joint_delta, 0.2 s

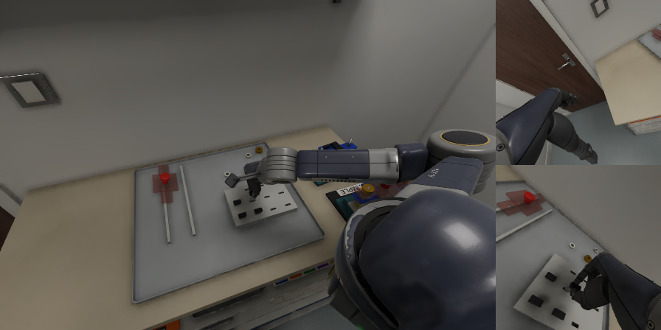R joints 77 85 -107 116 42 -59 70, 453 -308 72, 0 1 -100, 97 -25 0, 0, tips 15 35 124, 16 56 126, 6 44 67, -9 40 59, -21 40 53. L joints 94 89 -44 98 93 -99 4, 368 451 346, 0 0 -100, -100 0 0, 96, tips 15 12 123, 21 -106 124, 4 -106 125, -13 -107 122, -28 -104 102. Torso joints 602. Base. Head -34 44. Camera 100 -46 608, 59 -41 -70, -57 -83 0

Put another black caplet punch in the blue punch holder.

R527531519500545520463500t501511497i502490496m500500497r500501499l500501499 L502497499503498501500500 T502 B500500500
